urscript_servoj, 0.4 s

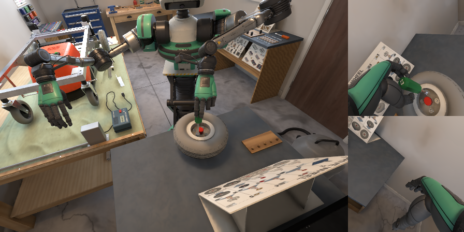R joints 64 52 -23 66 72 -87 -29, 584 -436 281, 0 0 -100, 89 46 0, 95, tips 15 -8 124, 21 102 126, 4 102 125, -12 103 122, -27 100 104. L joints 127 35 -121 106 78 -57 73, 529 80 258, 0 -1 -100, -100 6 0, 39, tips 15 -20 124, 24 -73 125, 7 -74 125, -10 -41 65, -22 -39 60. Torso joints 319. Base. Camera 1016 50 690, -72 -11 -69, -8 99 -7
servoj([1.1236, 0.9021, -0.4015, 1.1569, 1.2513, -1.5164, -0.5061]) # right
rq_move(2) # right
set_thumb([0.015, -0.008, 0.124]) # right
set_index([0.021, 0.102, 0.126]) # right
set_middle([0.004, 0.102, 0.125]) # right
set_ring([-0.012, 0.103, 0.122]) # right
set_little([-0.027, 0.100, 0.104]) # right
servoj([2.2252, 0.6083, -2.1132, 1.8578, 1.3646, -0.9949, 1.2675]) # left
rq_move(152) # left
set_thumb([0.015, -0.020, 0.124]) # left
set_index([0.024, -0.073, 0.125]) # left
set_middle([0.007, -0.074, 0.125]) # left
set_ring([-0.010, -0.041, 0.065]) # left
set_little([-0.022, -0.039, 0.060]) # left
set_torso([0.319])
set_base([0.000, 0.000, 0.0000])

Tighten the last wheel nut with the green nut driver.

servoj([1.1231, 0.9019, -0.4017, 1.1582, 1.2509, -1.5161, -0.5050]) # right
set_thumb([0.015, -0.009, 0.124]) # right
set_index([0.021, 0.102, 0.125]) # right
set_little([-0.028, 0.102, 0.104]) # right
servoj([2.2319, 0.3543, -2.1303, 1.7090, 1.4692, -1.3751, 1.9121]) # left
rq_move(151) # left
set_index([0.024, -0.074, 0.125]) # left
set_ring([-0.010, -0.040, 0.066]) # left
set_base([0.000, 0.000, -0.0003])
